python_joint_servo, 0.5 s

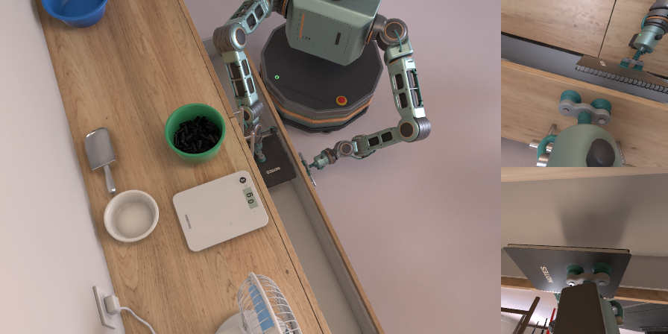R joints 111 5 34 86 23 -25 30, 581 -70 297, 1 22 -97, -54 -82 -19, 0. L joints 67 38 44 99 -58 16 65, 549 117 250, 76 -64 -12, -64 -76 -1, 0. Torso joints 119. Camera 1375 214 2018, -39 -15 -91, -40 92 1
right.servo_j([1.945, 0.094, 0.592, 1.505, 0.399, -0.436, 0.525])
right.gripper.move(0.000)
left.servo_j([1.174, 0.661, 0.774, 1.720, -1.018, 0.280, 1.132])
left.gripper.move(0.000)
torso.move(0.119)

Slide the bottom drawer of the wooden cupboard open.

right.servo_j([1.675, 0.044, 0.530, 1.314, 0.312, -0.341, 0.467])
left.servo_j([1.178, 0.670, 0.770, 1.733, -1.015, 0.275, 1.143])
